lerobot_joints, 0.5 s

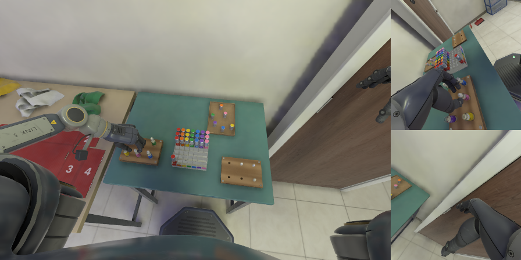R joints 82 74 -55 101 72 -90 8, 452 -420 1211, 0 0 -100, 100 0 0, 96, tips 15 -12 123, 21 106 124, 4 106 125, -13 107 122, -28 104 102. L joints 84 83 -121 101 -62 45 100, 346 276 955, 0 0 -100, -25 97 0, 20, tips 15 -29 125, 24 -65 125, 6 -64 125, -10 -40 65, -21 -39 59. Torso joints 710. Base. Head 7 59. Camera 100 8 1555, 51 6 -86, 12 -99 0
{"right_j1.pos": 82.0, "right_j2.pos": 74.3, "right_j3.pos": -55.1, "right_j4.pos": 100.7, "right_j5.pos": 72.4, "right_j6.pos": -89.7, "right_j7.pos": 8.0, "right_grip.pos": 100, "right_thumb_x.pos": 14.9, "right_thumb_y.pos": -12.0, "right_thumb_z.pos": 123.1, "right_index_x.pos": 21.1, "right_index_y.pos": 105.6, "right_index_z.pos": 124.2, "right_middle_x.pos": 3.9, "right_middle_y.pos": 106.3, "right_middle_z.pos": 125.3, "right_ring_x.pos": -12.5, "right_ring_y.pos": 106.7, "right_ring_z.pos": 121.6, "right_little_x.pos": -28.1, "right_little_y.pos": 104.4, "right_little_z.pos": 102.2, "left_j1.pos": 84.3, "left_j2.pos": 82.9, "left_j3.pos": -121.4, "left_j4.pos": 101.0, "left_j5.pos": -62.2, "left_j6.pos": 45.3, "left_j7.pos": 100.3, "left_grip.pos": 21, "left_thumb_x.pos": 15.3, "left_thumb_y.pos": -29.5, "left_thumb_z.pos": 124.7, "left_index_x.pos": 23.9, "left_index_y.pos": -64.6, "left_index_z.pos": 125.1, "left_middle_x.pos": 6.2, "left_middle_y.pos": -64.4, "left_middle_z.pos": 125.3, "left_ring_x.pos": -9.7, "left_ring_y.pos": -40.5, "left_ring_z.pos": 65.0, "left_little_x.pos": -21.5, "left_little_y.pos": -39.4, "left_little_z.pos": 59.0, "t1.pos": 709.7, "forward.pos": 0.0, "left.pos": 0.0, "turn_left.pos": 0.0, "pan.pos": 6.8, "tilt.pos": 58.9}

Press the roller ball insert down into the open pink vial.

{"right_j1.pos": 82.0, "right_j2.pos": 74.1, "right_j3.pos": -55.2, "right_j4.pos": 100.8, "right_j5.pos": 72.2, "right_j6.pos": -89.6, "right_j7.pos": 8.0, "right_grip.pos": 100, "right_thumb_x.pos": 14.9, "right_thumb_y.pos": -12.0, "right_thumb_z.pos": 123.1, "right_index_x.pos": 21.1, "right_index_y.pos": 105.6, "right_index_z.pos": 124.3, "right_middle_x.pos": 3.9, "right_middle_y.pos": 106.3, "right_middle_z.pos": 125.3, "right_ring_x.pos": -12.6, "right_ring_y.pos": 106.7, "right_ring_z.pos": 121.6, "right_little_x.pos": -28.2, "right_little_y.pos": 104.3, "right_little_z.pos": 102.2, "left_j1.pos": 82.4, "left_j2.pos": 83.2, "left_j3.pos": -120.6, "left_j4.pos": 102.8, "left_j5.pos": -63.8, "left_j6.pos": 44.1, "left_j7.pos": 104.6, "left_grip.pos": 21, "left_thumb_x.pos": 15.3, "left_thumb_y.pos": -29.4, "left_thumb_z.pos": 124.8, "left_index_x.pos": 23.7, "left_index_y.pos": -65.0, "left_index_z.pos": 125.3, "left_middle_x.pos": 6.2, "left_middle_y.pos": -64.2, "left_middle_z.pos": 125.3, "left_ring_x.pos": -9.7, "left_ring_y.pos": -39.9, "left_ring_z.pos": 65.5, "left_little_x.pos": -20.8, "left_little_y.pos": -39.5, "left_little_z.pos": 59.2, "t1.pos": 711.1, "forward.pos": 0.0, "left.pos": 0.0, "turn_left.pos": 0.0, "pan.pos": 6.7, "tilt.pos": 58.9}
